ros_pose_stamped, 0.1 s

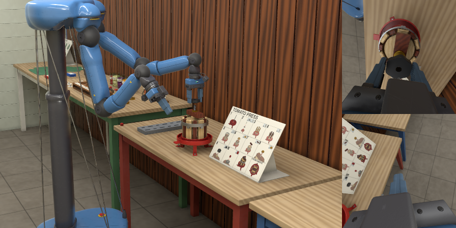R 460 -514 1093, 53 -41 -75, -61 -79 0, 0. L 630 -78 1042, 1 0 -100, 91 42 0, 57. Base. Camera 317 -2834 1673, 6 97 -25, 100 -7 0
right_pose: {position: {x: 0.4603, y: -0.5143, z: 1.0931}, orientation: {x: 0.883, y: -0.304, z: 0.338, w: 0.114}}
right_gripper: {position: 0.0000}
left_pose: {position: {x: 0.6303, y: -0.0778, z: 1.0421}, orientation: {x: 0.536, y: 0.844, z: 0.000, w: 0.003}}
left_gripper: {position: 0.0569}
base: {forward: 0.0000, left: 0.0000, turn_left: 0.000}

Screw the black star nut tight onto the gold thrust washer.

right_pose: {position: {x: 0.4605, y: -0.5142, z: 1.0930}, orientation: {x: 0.883, y: -0.304, z: 0.338, w: 0.114}}
left_pose: {position: {x: 0.6301, y: -0.0778, z: 1.0395}, orientation: {x: 0.536, y: 0.844, z: 0.000, w: 0.003}}
left_gripper: {position: 0.0469}
base: {forward: -0.0001, left: 0.0001, turn_left: 0.000}
